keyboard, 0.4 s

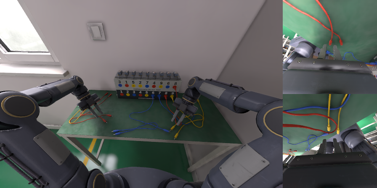R 192 459 293, -40 82 -41, 71 -1 -71, 22. L -265 482 357, 47 82 -33, 56 1 83, 22. Base. Camera 1335, 0 66 75, 100 0 0

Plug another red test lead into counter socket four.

R> a1 f10 s1 e2 L> d5 f5 s1 e1
